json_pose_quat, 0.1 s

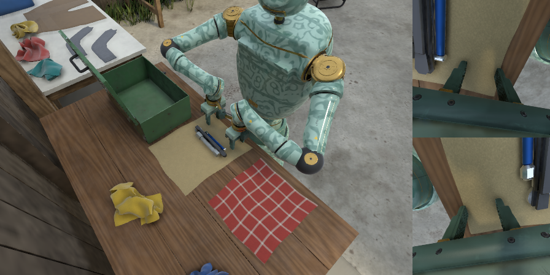R 358 -65 14, 1 0 -100, 100 0 1, 50. L 364 112 13, -1 1 -100, -100 -1 1, 50. Base. Camera 826 496 863, -36 -47 -81, -78 62 -2
{"right": {"position": [0.358, -0.065, 0.014], "rotation": [0.001, 0.707, 0.707, 0.003], "gripper": 0.050}, "left": {"position": [0.364, 0.112, 0.013], "rotation": [0.001, -0.709, 0.705, 0.007], "gripper": 0.050}, "base": [0.000, 0.000, 0.000]}

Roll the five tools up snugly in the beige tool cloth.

{"right": {"position": [0.359, -0.065, 0.010], "rotation": [0.000, 0.707, 0.707, -0.004], "gripper": 0.044}, "left": {"position": [0.366, 0.112, 0.010], "rotation": [0.000, -0.709, 0.705, 0.008], "gripper": 0.043}}
